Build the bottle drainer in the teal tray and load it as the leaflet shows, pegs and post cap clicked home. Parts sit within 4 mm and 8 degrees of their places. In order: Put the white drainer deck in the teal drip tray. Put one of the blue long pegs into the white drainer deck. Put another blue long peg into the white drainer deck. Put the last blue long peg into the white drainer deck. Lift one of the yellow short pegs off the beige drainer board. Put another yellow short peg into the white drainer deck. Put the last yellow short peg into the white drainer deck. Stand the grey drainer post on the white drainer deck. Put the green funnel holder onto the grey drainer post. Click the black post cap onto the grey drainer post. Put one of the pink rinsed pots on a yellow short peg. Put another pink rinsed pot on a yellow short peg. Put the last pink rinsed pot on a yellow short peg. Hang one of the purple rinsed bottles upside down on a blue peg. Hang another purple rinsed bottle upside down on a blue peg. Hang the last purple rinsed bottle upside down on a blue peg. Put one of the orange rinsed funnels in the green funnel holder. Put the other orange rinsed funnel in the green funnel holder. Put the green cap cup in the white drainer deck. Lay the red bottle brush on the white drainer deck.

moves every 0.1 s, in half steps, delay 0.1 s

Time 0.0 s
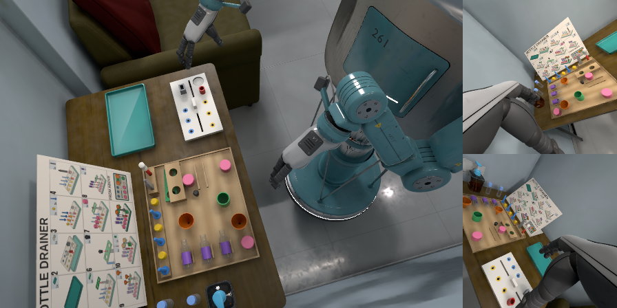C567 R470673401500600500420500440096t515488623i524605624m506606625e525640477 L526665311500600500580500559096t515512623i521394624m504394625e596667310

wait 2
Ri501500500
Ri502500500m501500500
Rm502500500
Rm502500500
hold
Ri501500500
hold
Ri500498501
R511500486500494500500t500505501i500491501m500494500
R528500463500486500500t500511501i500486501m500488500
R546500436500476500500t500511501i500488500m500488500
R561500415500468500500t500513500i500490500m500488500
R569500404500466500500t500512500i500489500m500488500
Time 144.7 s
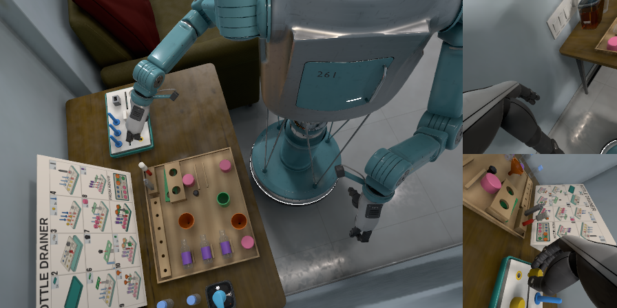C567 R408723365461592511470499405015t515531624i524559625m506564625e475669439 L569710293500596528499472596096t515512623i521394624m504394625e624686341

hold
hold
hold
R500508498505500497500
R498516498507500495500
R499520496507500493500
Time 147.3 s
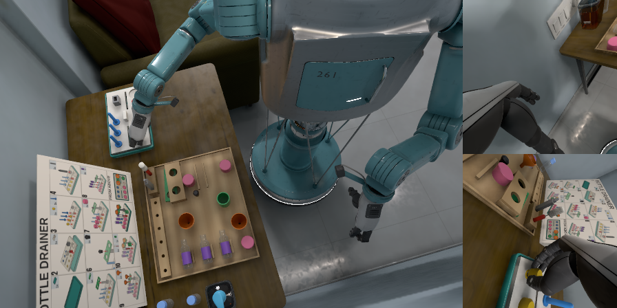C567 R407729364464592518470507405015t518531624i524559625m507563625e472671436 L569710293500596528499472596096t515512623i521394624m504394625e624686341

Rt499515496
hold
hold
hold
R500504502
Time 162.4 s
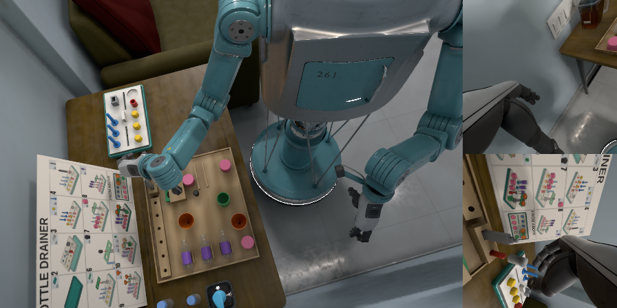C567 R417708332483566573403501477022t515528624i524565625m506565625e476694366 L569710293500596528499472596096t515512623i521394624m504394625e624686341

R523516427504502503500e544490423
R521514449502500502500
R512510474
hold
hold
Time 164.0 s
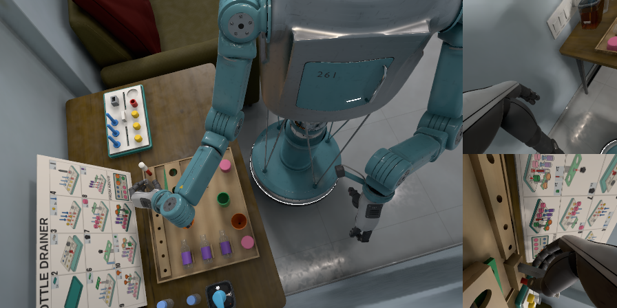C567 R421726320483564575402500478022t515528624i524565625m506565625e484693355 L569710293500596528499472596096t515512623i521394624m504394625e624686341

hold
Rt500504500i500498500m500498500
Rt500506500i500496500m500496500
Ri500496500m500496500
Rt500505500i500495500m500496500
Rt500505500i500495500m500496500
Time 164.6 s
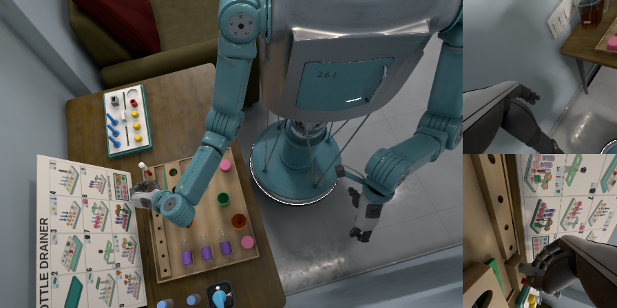C567 R421726320483564575402500478013t515534624i524562625m506561625e484693356 L569710293500596528499472596096t515512623i521394624m504394625e624686341

Ri500495500m500496500
Ri500495500m500495500
Rt501504499i499499500m500499500
Rt501510496i499497498m500497498
Rt502516494i498494497m500495497
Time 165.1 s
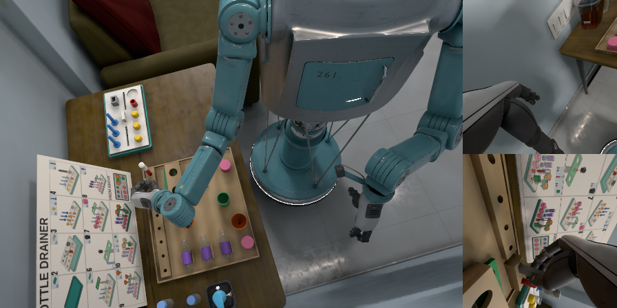C567 R421726320483564575402500478007t515536625i524558626m506558626e484693356 L569710293500596528499472596096t515512623i521394624m504394625e624686341

R500498500t502516494i499492497m499494496
R500484500m499493497
R500468500t501514495
R500460500i498492497
R500456500
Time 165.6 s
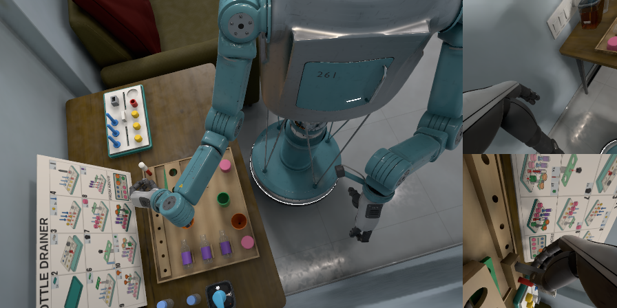C567 R421721320483564575402500478005t515538624i524558625m506558625e483693355 L569710293500596528499472596096t515512623i521394624m504394625e624686341

R500440500500500502500
R500420500497500504500
R497396504495500503500
R493386515495500505500e486490487
R477412550494500507500e491502512
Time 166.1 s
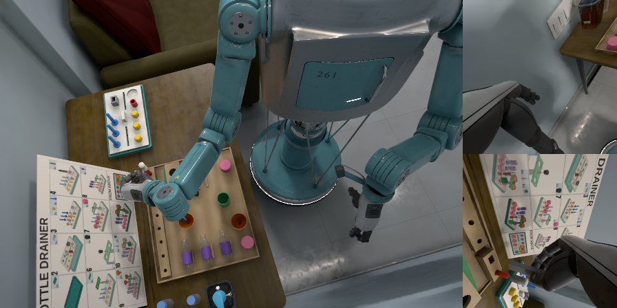C567 R421700321481566573403497478005t515538624i523558625m506558625e481691353 L569710293500596528499472596096t515512623i521394624m504394625e624686341

R459448588494500507500e488514549
R448484612497500505500
R445506617497500505500
R445516617496500507500
R445518617494500507500e491512604
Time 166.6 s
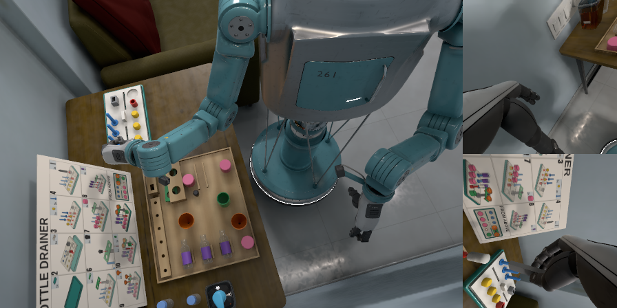C567 R409692346477569569403491477005t515538624i523558625m506558625e478696373 L569710293500596528499472596096t515512623i521394624m504394625e624686342

R445516617495500505500e493504605
R445514617495500505500e501498596
R447516616495500505500
R447518616496498507500
R445518617496498507500
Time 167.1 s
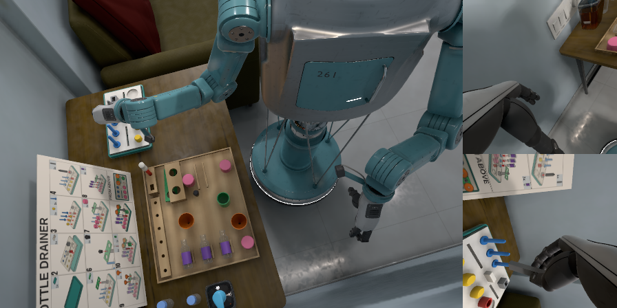C567 R394696377474571565404485478005t515538624i523558625m506558625e479695398 L569710293499596528499472596096t515512623i521394624m504394625e624686341

R447518616495500505500
R452528602495500505500
R462540586494500507500
R477546552
R491544523497498504500
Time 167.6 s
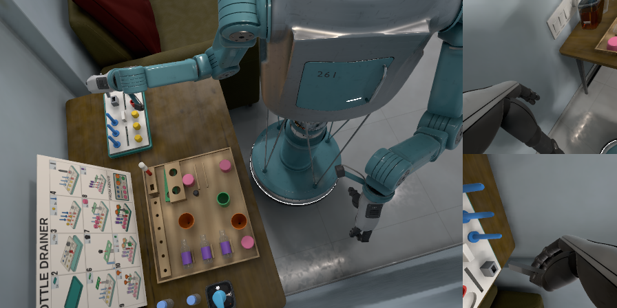C567 R382704404470572562405478479005t515538624i523558625m506558625e482692411 L569710293499596528499472596096t515512623i521394624m504394625e624686341

R497528505
R500510500500500500500
hold
hold
hold
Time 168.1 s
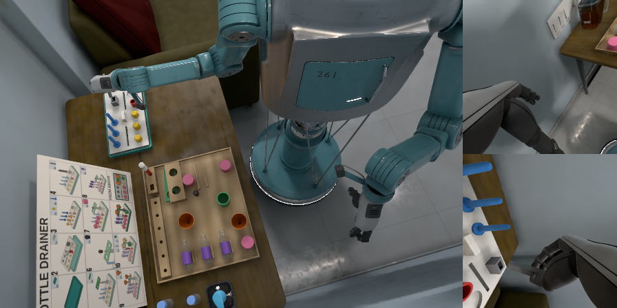C567 R381709405469572561405478478005t515538624i523558625m506558625e484692411 L569710293500596528499472596096t515512623i521394624m504394625e624686341

R500504500500502500500
R500510500500504500500
R498512500500504500500
R498512500500504500500
R500512500500506500500
R500512500500506500500
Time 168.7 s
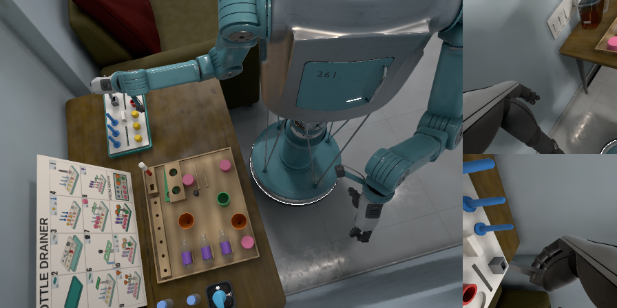C567 R381712405471573562404478481005t515538624i523558625m506558625e484693408 L569710293500596528499472596096t515512623i521394624m504394625e624686341

R500510498
R500512498
R500510500
R500506502
R500504502t500514495e499498506
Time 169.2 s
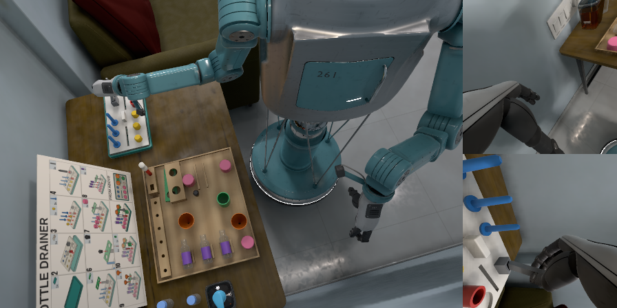C567 R381714405472572563404478483005t515538624i523558625m506558625e484694407 L569710293500596528499472596096t515512623i521394624m504394625e624686341

R502502502e500498508
R502502502
R504502503
R500502502505500497500
R495504497510500492500
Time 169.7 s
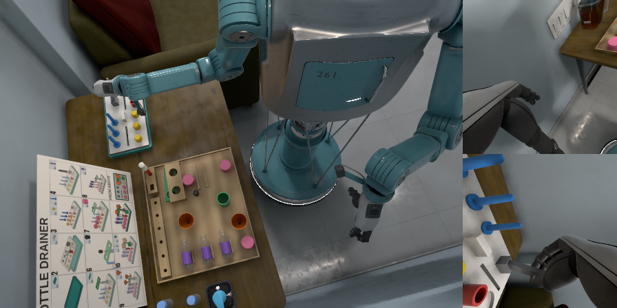C567 R381715406472572563404478483005t514538624i523558625m506558625e484693408 L569710293500596528499472596096t515512623i521394624m504394625e624686341

R491506492510500490500
R492506490511500488500
R493508493511502488500
R493508493513500488500
R493508493512500490500
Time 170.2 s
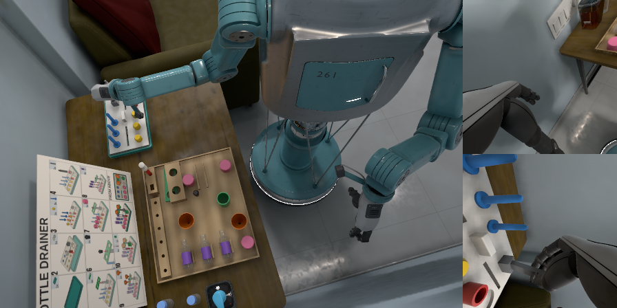C567 R380717404479568570402489482005t514538624i523557625m506558625e478693405 L569710293500596528499472596096t515512623i521394624m504394625e624686341

R493510493510500490500
R495512495508500491500
R495512495506500493500
R496510497505500495500
R498510498
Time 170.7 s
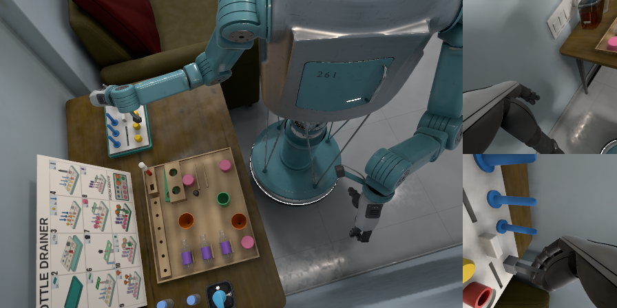C567 R378719403485563576402498482005t514538624i523557625m506558625e474692403 L569710293500596528499472596096t515512623i521394624m504394625e624686341

R500510498
R500508500
hold
R500504500
hold
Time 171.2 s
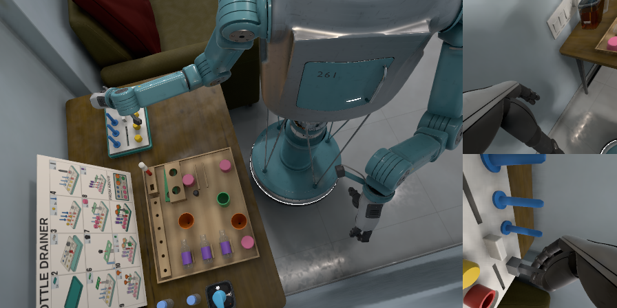C567 R378721402485563576402499481005t514538624i523557625m506558625e474692403 L569710293500596528499472596096t515512623i521394624m504394625e624686341

Rt502512496i499493498
Rt501505498i500497499m500497498
R500502500t500499500i500501500m500501500
hold
Rt500499500i500502500m500502500
Rt500498500i500502500m500502500
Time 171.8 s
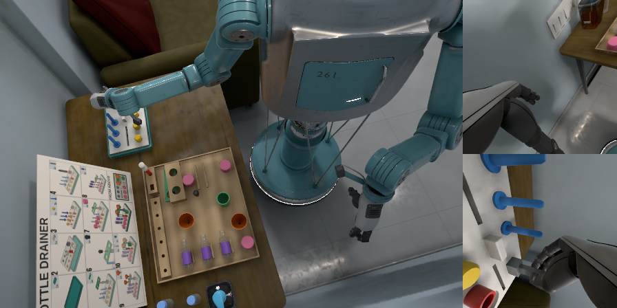C567 R378721402485563576402499481009t513536624i523559625m506559625e474692403 L569710293500596528499472596096t515512623i521394624m504394625e624686341

Rt500496500i500504500m500504500
Rt501495500i500504500m500504500
hold
hold
R500468500t501498500i500501500
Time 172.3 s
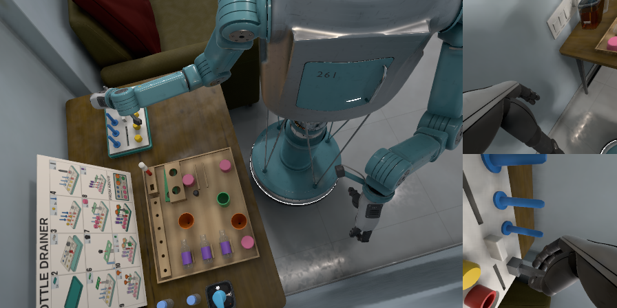C567 R378721402485563576402499481018t514530624i524563625m506564625e474692403 L569710293500596528499472596096t515512623i521394624m504394625e624686341

R500436500t501493500i500507500m500506500
R503416495496494497500t501488500i500512500m500512500
R511412484493488493500t500484500i500516500m500516500
R531424451492484490500t500482500i500517500m500518500
R549446420490480488500t500481500i500518500m500518500e496500491
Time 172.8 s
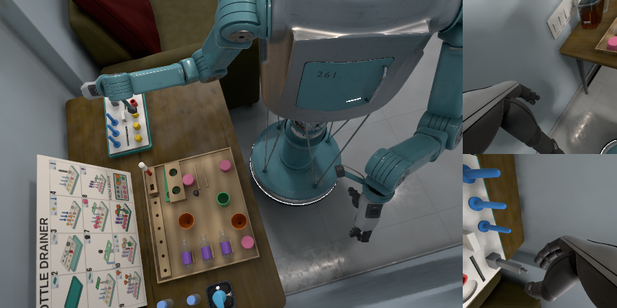C567 R381701397482567572404502474051t515514624i524580625m506580625e471691404 L569710293500596528499472596096t515512623i521394624m504394625e624686341

R555470413486466481500t500481500i500518500m500518500
R553488421479452473500t500485500i500514500m500515500
R556500416475448470500i500509500
R561504402475450470500
R565508395477456473500
